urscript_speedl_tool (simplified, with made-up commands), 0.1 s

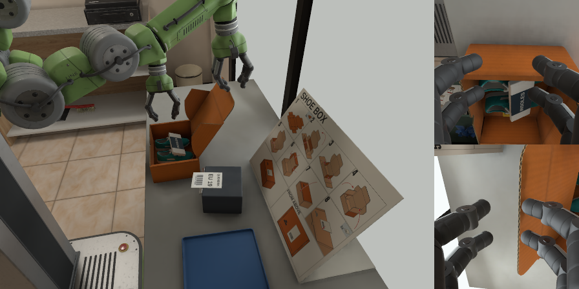R 40 384 760, 13 99 3, -97 13 -19, 30, tips 18 -23 147, 18 23 146, -18 23 147, -18 -23 146. L -205 561 865, 5 97 -24, 98 0 19, 48, tips 18 32 147, 18 -32 147, -18 -31 146, -18 31 147. Base. Camera 658, -1 63 78, 100 2 0

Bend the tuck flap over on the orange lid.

right: speedl(in_tool([-0.005, 0.051, 0.075, 0.00, 0.00, 0.00]), a=5)
right: rq_move(212)
right: set_thumb([0.000, 0.040, -0.010])
right: set_index([0.000, -0.054, -0.009])
right: set_middle([0.000, -0.050, -0.010])
right: set_ring([0.000, 0.050, -0.010])
left: speedl(in_tool([0.013, 0.001, 0.050, 0.00, 0.00, 0.00]), a=5)
left: rq_move(159)
left: set_thumb([0.000, 0.000, 0.000])
left: set_index([0.000, 0.000, 0.000])
left: set_middle([0.000, 0.000, 0.000])
left: set_ring([0.000, 0.000, 0.000])
set_base([0.000, 0.000, 0.00])
